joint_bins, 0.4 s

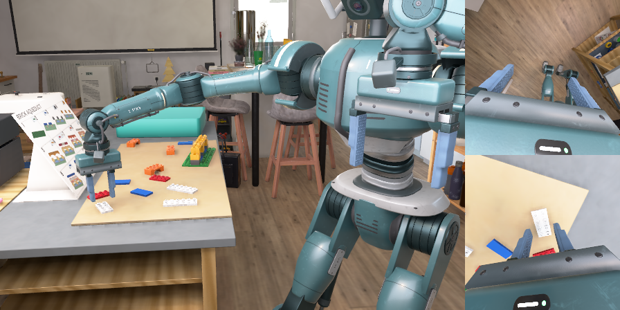R joints 72 62 -82 60 -93 79 95, 500 -523 49, 0 1 -100, 99 -12 0, 44. L joints 113 60 -90 110 -72 104 -128, 401 273 302, 1 -1 -100, 0 -100 1, 110. Torso joints 386. Base. Camera 921 552 487, -61 -74 -29, -77 64 -2

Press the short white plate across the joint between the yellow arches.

119 123 127 121 129 118 125 101 128 128 128 128 128 128 128 255 128 128 128 128
